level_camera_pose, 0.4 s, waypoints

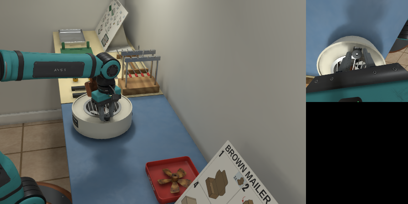R -132 731 1037, 0 100 0, -74 0 -68, 36. Camera 837, 4 53 85, 100 -8 0
R467683509500600500426500432036

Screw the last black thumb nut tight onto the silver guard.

R467683509500600500400500497017
